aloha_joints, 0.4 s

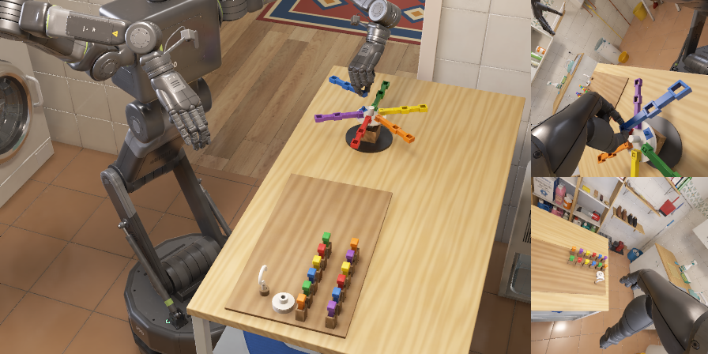R joints -14 135 31 114 106 -55 50, 432 -256 378, 0 0 -100, 100 0 0, 96, tips 15 -12 123, 21 106 124, 4 106 125, -13 107 122, -28 104 102. L joints 95 84 -98 98 126 -69 -89, 390 389 167, 22 -1 -98, 1 100 0, 4, tips 15 -33 124, 16 -59 125, 6 -45 63, -10 -43 56, -22 -42 51. Torso joints 377. Base. Camera 1574 -1040 1352, -58 51 -63, 68 73 -3
[1.652, 1.462, -1.712, 1.705, 2.197, -1.205, -1.552, 0.04, 0.015, -0.033, 0.124, 0.016, -0.059, 0.125, 0.006, -0.045, 0.063, -0.010, -0.043, 0.056, -0.022, -0.042, 0.051, -0.240, 2.348, 0.535, 1.996, 1.850, -0.952, 0.866, 1.00, 0.015, -0.012, 0.123, 0.021, 0.106, 0.124, 0.004, 0.106, 0.125, -0.013, 0.107, 0.122, -0.028, 0.104, 0.102, 0.377, 0.000, 0.000, 0.000]

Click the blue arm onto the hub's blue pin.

[1.594, 1.467, -1.729, 1.659, 2.225, -1.232, -1.698, 0.00, 0.016, -0.049, 0.118, 0.018, -0.042, 0.119, 0.006, -0.045, 0.063, -0.010, -0.043, 0.056, -0.021, -0.042, 0.051, -0.240, 2.349, 0.534, 1.996, 1.850, -0.952, 0.866, 1.00, 0.015, -0.012, 0.123, 0.021, 0.106, 0.124, 0.004, 0.106, 0.125, -0.013, 0.107, 0.122, -0.028, 0.104, 0.102, 0.377, 0.000, 0.000, 0.000]
